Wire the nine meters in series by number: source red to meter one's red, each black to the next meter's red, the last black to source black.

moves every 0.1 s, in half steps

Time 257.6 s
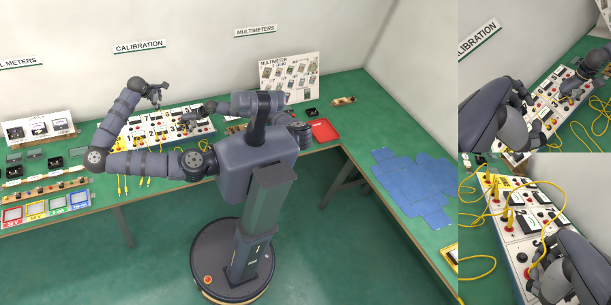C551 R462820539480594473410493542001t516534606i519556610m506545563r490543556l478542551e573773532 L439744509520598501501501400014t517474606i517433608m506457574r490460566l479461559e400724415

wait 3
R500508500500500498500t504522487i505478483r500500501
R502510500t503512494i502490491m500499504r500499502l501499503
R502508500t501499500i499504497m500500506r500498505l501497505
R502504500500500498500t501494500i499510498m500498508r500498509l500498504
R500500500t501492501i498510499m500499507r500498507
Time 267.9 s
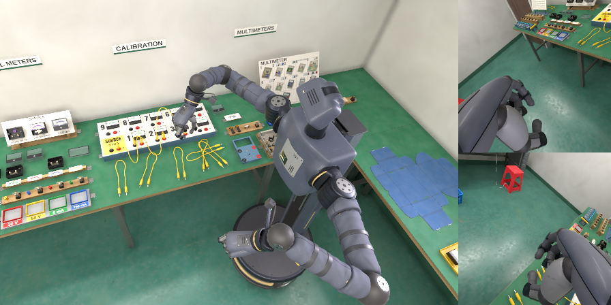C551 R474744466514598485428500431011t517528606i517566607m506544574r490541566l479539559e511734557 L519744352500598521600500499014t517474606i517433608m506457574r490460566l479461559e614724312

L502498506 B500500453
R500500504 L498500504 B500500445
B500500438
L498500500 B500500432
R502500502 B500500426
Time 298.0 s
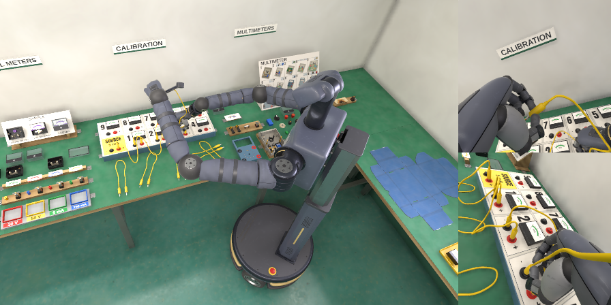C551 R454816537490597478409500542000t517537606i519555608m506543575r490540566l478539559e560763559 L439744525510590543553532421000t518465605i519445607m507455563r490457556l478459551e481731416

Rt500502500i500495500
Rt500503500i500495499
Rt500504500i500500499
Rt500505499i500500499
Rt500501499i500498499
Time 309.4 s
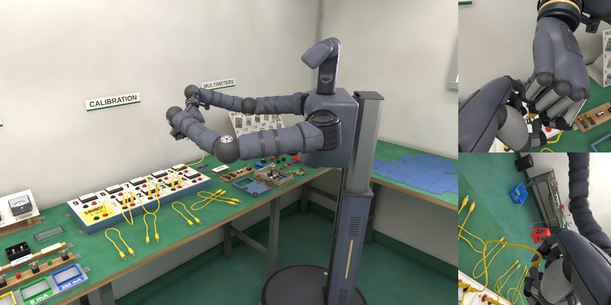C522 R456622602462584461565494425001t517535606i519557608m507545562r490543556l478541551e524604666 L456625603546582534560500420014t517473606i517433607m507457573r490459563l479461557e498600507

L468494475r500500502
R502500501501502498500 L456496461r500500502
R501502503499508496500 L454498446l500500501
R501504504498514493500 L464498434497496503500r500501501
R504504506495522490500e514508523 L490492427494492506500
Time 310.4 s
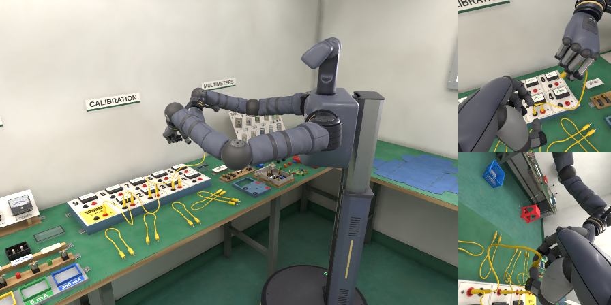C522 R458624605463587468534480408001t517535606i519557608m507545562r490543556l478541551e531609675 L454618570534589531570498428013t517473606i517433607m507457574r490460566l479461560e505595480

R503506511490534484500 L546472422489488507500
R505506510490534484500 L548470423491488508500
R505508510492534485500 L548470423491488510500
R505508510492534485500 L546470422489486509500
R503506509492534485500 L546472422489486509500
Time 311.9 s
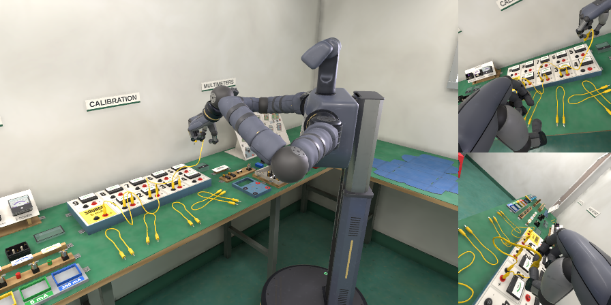C522 R460630614477594477439467428001t517535606i519557608m507545562r490543556l478541551e546609691 L478603527511598518586500449013t517473606i517433607m507457574r490460566l479461560e537587446

R503506509492534485500
R503508511492534485500
R503510511493534483500
R503518509493534483500
R501528509492534485500
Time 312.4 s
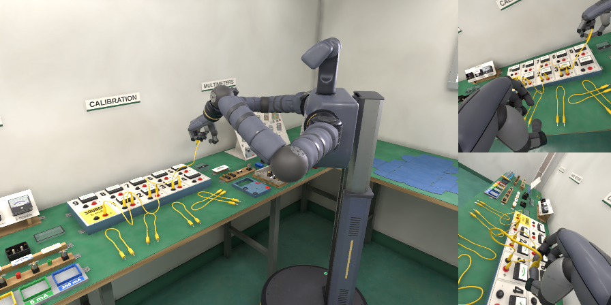C522 R462633616484596476414475455001t517535606i519557608m507545562r490543556l478541551e548609693 L478602527511598518586500449013t517473606i517433607m507457574r490460566l479461560e537587446

R502546507492534485500e503512499
R502560507492534485500
R502566507492534485500
R501570504491534482500
R501570503492534485500
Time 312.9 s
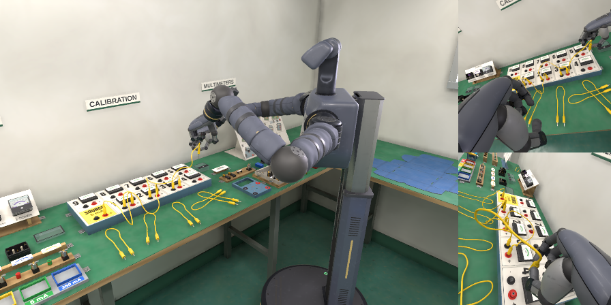C522 R462647618489596473403484483001t517535606i519557608m507545562r490543556l478541551e548615691 L478602527511598518586500449013t517473606i517433607m507457574r490460566l479461560e537587446

R501570503494532486500
R501566504495526488500
R501560503496518492500
R501546503
R499532502499504497500
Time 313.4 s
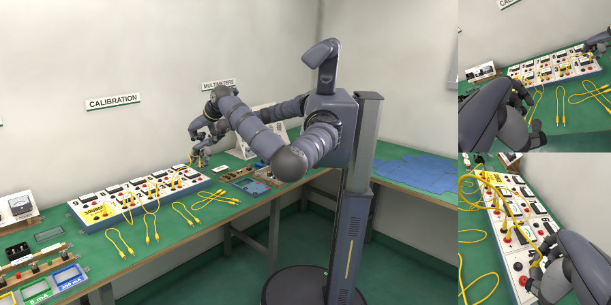C522 R462665619493595470400495506001t517535606i519557608m507545562r490543556l478541551e549623688 L478603527511598518586500449013t517473606i517433607m507457574r490460566l479461560e537587446

R500514500
R501504498500500500500
hold
hold
R500510500
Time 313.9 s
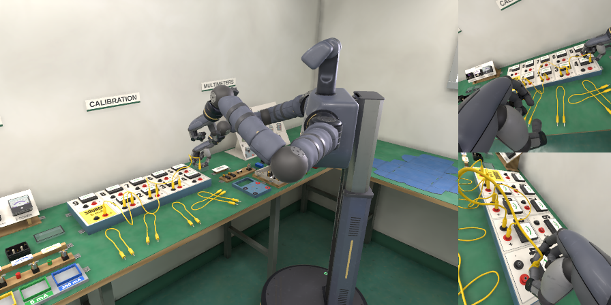C522 R462667619493595470400495507001t517535606i519557608m507545562r490543556l478541551e549624687 L478602527511598518586500449013t517473606i517433607m507457574r490460566l479461560e537587446

R499522502502500501500e501502498
R499532502
R497530501501498503500
R500526500
R500516500500500500500
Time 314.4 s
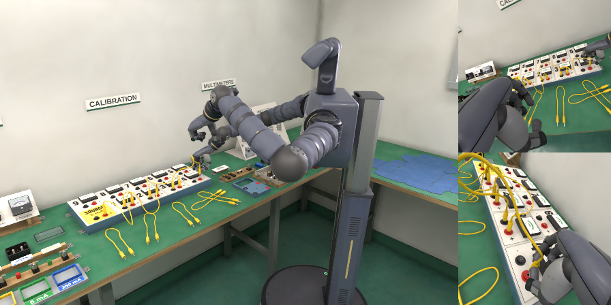C522 R462674619493595471400494506001t517535606i519557608m507545562r490543556l478541551e550626687 L478603527511598518586500449013t517473606i517433607m507457574r490460566l479461560e537587446

hold
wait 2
R499502502
R499508502
R502512501
R502512501
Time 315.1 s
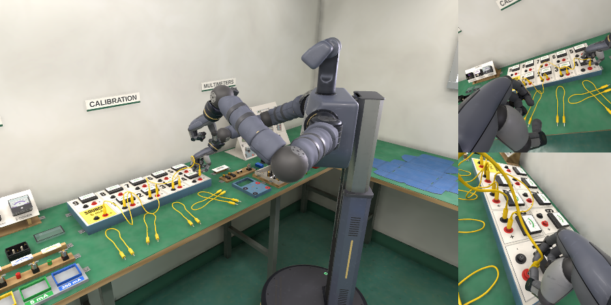C522 R462676619493595471400495506001t517535606i519557608m507545562r490543556l478541551e550627686 L478602527511598518586500449013t517473606i517433607m507457574r490460566l479461560e537587446

R500512500
R500514500
R500514500
hold
R500514500
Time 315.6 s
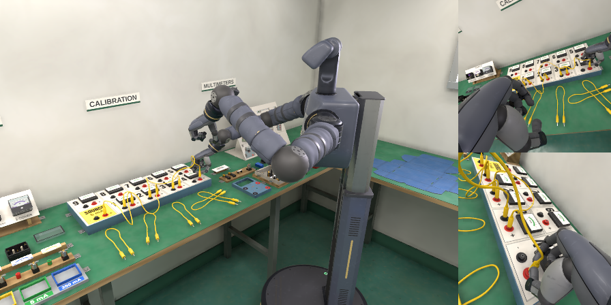C522 R462678619493595471400494506001t518535606i519557608m507545562r490543556l478541551e550628686 L479602527511598518586500449013t517473606i517433607m507457574r490460566l479461560e537587446

R500510500
R502510501
hold
R500512500
R500514500
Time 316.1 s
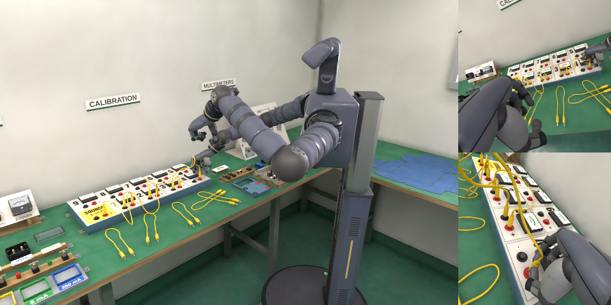C522 R462678619492595471400494506001t518535606i519557608m507545562r490543556l478541551e550628686 L479602527511598518586500449013t517473606i517433607m507457574r490460566l479461560e537587446

hold
hold
R499514502
hold
hold
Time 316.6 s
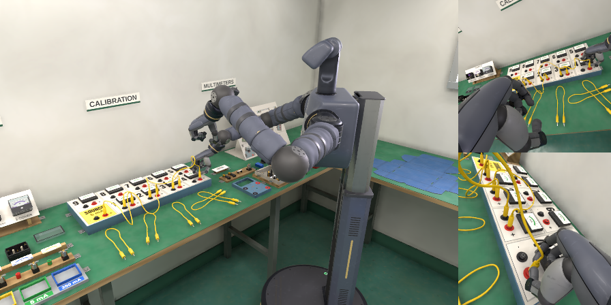C522 R462678619492595471400494506001t518535606i519557608m507545562r490543556l478541551e550628685 L479602527511598518586500449013t517473606i517433607m507457574r490460566l479461560e537587446

R502514501
hold
hold
R500518500
R500520500t503521488i505479484
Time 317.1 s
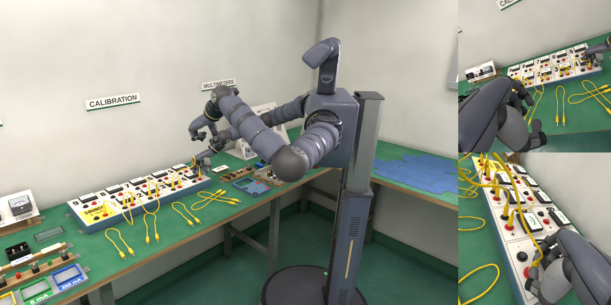C522 R462679619492595471400494506001t518535606i519557608m507545562r490543556l478541551e550629685 L479602527511598518586500449013t517473606i517433607m507457574r490460566l479461560e537587446

R502522501
hold
R500524500
hold
R501520498
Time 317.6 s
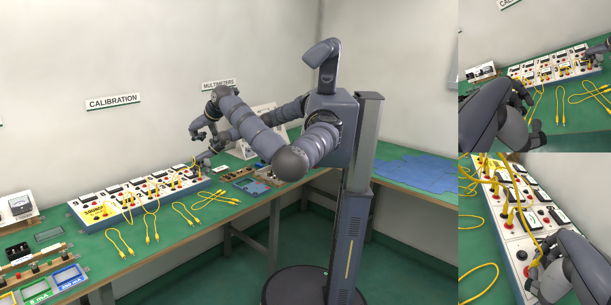C522 R462680620492595471400494507001t518534606i519556607m507545562r490543556l478541551e551629685 L479602527511598518586500449013t517473606i517433607m507457574r490460566l479461560e537587446

R501518496
R503518497
R503520497
R501522498
hold
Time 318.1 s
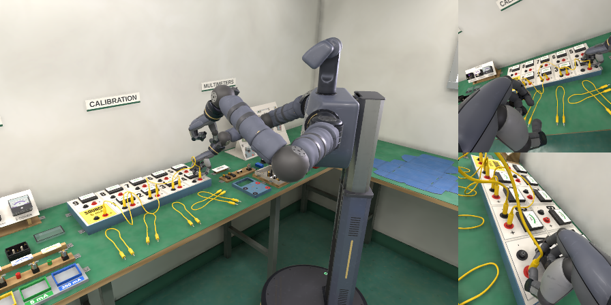C522 R462680620492595471400494507002t518534606i519556607m507545562r490543556l478541551e551629685 L479602527511598518586500449013t517473606i517433607m507457574r490460566l479461560e537587446

hold
Rt503522487i505480487
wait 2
R498502499501500498500t502521488i504481488
R501502498t502514493i503487493
R501504496t501505498i501495498
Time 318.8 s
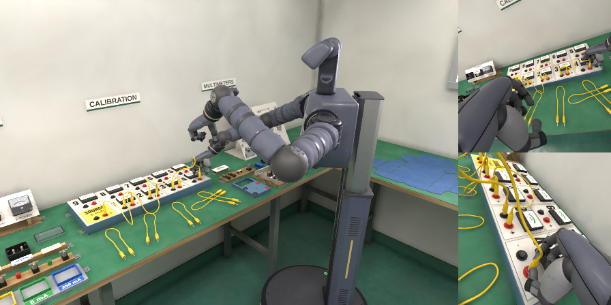C522 R462680620493595471400494507001t518534607i519556607m507545562r490543556l478541551e551629685 L478603527511598518586499449013t517473606i517433607m507457574r490460566l479461560e537587446

Rt500499499i500501499
Rt500498500i500502500
Rt500496501i499504500
Rt500497500i500503500
hold
